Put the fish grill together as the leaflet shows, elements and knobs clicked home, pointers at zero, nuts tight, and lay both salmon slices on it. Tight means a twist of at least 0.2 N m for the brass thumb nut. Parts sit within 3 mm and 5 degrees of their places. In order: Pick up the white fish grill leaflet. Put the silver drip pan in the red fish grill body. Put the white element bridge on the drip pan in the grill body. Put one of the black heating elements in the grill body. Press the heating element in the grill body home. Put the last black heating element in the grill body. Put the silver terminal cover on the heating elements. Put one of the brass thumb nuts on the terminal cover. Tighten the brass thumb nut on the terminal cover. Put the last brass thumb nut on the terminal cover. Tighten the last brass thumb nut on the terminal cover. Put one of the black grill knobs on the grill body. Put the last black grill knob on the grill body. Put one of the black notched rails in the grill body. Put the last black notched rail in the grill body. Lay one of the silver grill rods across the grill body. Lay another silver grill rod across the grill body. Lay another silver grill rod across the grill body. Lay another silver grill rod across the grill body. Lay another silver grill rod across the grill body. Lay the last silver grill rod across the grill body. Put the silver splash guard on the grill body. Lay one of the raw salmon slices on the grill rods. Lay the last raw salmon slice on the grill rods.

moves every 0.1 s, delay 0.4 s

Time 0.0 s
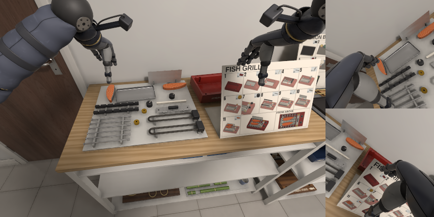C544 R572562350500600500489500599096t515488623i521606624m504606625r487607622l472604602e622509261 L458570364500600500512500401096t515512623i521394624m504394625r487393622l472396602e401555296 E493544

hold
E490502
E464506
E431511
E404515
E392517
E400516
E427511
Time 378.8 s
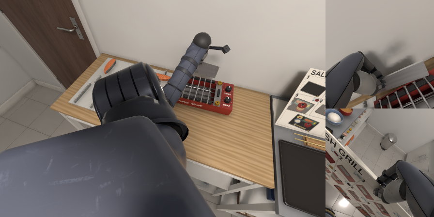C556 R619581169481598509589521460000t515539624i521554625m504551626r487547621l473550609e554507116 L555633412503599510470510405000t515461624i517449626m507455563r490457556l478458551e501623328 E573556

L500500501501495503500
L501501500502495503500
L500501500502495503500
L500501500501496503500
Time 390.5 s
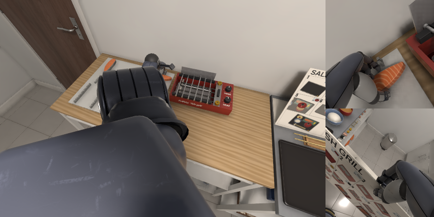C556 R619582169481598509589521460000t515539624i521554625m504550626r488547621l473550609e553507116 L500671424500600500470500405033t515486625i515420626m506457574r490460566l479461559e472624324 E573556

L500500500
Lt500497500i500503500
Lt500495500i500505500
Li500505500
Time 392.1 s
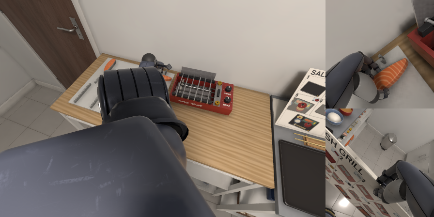C556 R619582169481598508589521460000t515539624i521554625m504550626r488547621l473550609e553507116 L498671424500600500466500406024t515481624i515427625m506457571r490460563l479461557e470623324 E573556

Lm500499498r500499498l500499498
hold
hold
L500496500m500500499r499499499
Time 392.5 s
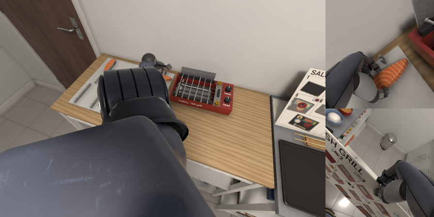C556 R619582169481598509589521460000t515539624i521554625m504550626r488547621l473550609e553507116 L498671424500600500466500406023t515480624i515427626m506457567r490460560l479460554e471623324 E573556

L500492500
L499486500t500492499i501508499r499499499l500499500
L499480500
L500470500
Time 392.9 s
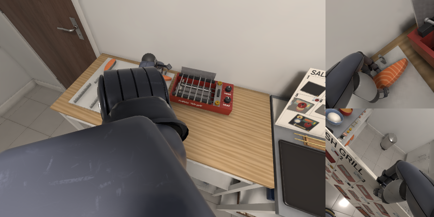C556 R619582169481598509589521460000t515539624i521554625m504550626r488547621l473550609e553507116 L498671424500600500466500406022t515479624i515428625m506456565r491459558l479459552e470623324 E573556

L501461500
L503455498
L508452496
L519458490
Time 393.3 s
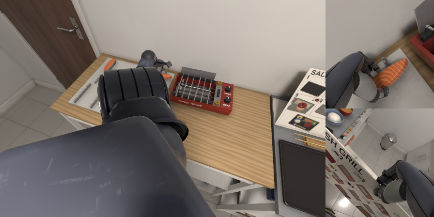C556 R619582169481598508589521460000t515539624i521554625m504550626r488547621l473550609e553507116 L498665424500600500466500406021t515478624i515429626m506456565r490458557l478459552e469623325 E573556

L531467484499499500500
L540482480
L545494478500499500500
L546503477
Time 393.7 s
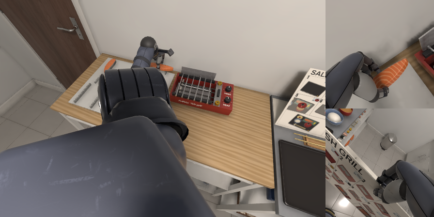C556 R619581169481598508589521460000t515539624i521554625m504550626r488547621l473550609e554507116 L500646423500600501466500406021t515478624i515429626m506456565r490458557l478458552e467620328 E573556

L546506477500499500500
L546506476499499499500
L546506477
L544509478500499500500
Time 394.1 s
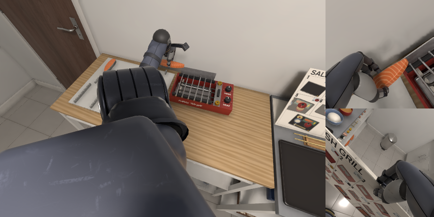C556 R619582169481598508589521460000t515539624i521554625m504550626r488547621l473550609e553507116 L517637415500600500467500405020t515478624i515429626m506456565r490458557l478458552e473622328 E573556

L540512479
L527516486
L512518494
L503513498
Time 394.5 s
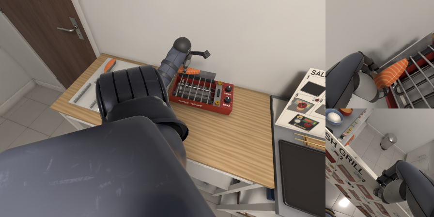C556 R619581169481598508589521460000t515539624i521554625m504550626r488547621l473550609e554507116 L537640404500600500469500405020t515478624i515429626m506456565r490458557l478458552e483625325 E573556

hold
hold
hold
L500502501
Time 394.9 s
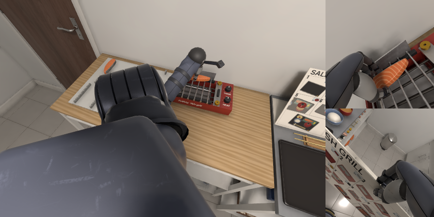C556 R619582169481598509589521460000t515539624i521554625m504550626r488547621l473550609e553507116 L549647398500600500470500405020t515478624i515429626m506456565r490458557l478458552e489628322 E573556

L500505502
L500507502500501499500
L500507502
L499508501
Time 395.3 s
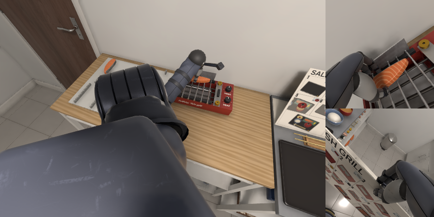C556 R619582169481598508589521460000t515539624i521554625m504550626r488547621l473550609e553507116 L550648398500600500469500405020t515478624i515429626m506456565r490458557l478458552e489628321 E573556

L500508500t501495499i501505499
L500505500t500498500i500502500
L500503500t500501500i500499500
Lt500502500i500497500
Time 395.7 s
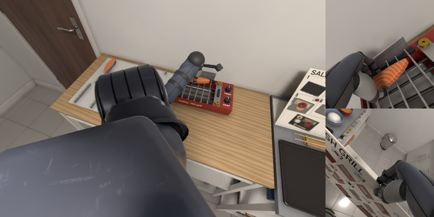C556 R619582169481598509589521460000t515539624i521554625m504550626r488547621l473550609e553507116 L550651399501600500469500405020t515478624i515429626m506456565r490458557l478458552e489628320 E573556

Lt500503500i500496500
Lt500504500i500496500
Lt500508500i500493500m500501504r500501504l500501502
Lm500500506l501503503
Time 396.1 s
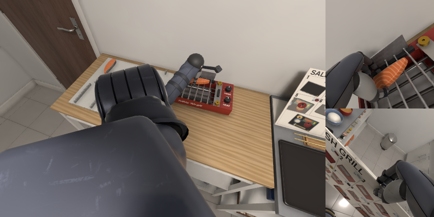C556 R619582169481598509589521460000t515539624i521554625m504550626r488547621l473550609e554507116 L550653399501600500469500405022t515479625i515428626m506456565r490458557l478458552e489629320 E573556

Lt500503500m500501507l500501503
Lm500500505r500500502
Lm500500503r500500502l500500502
Lm500500502
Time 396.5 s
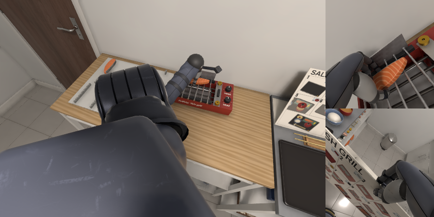C556 R619582169481598509589521460000t515539624i521554625m504550626r488547621l473550609e553507116 L550654399501600500469500405029t515484625i515423626m506456566r490458558l478459553e489628320 E573556

Lr500500502
Lm500500501r500500502l501500502
Lr500500502
L500499501500498500500r500500502
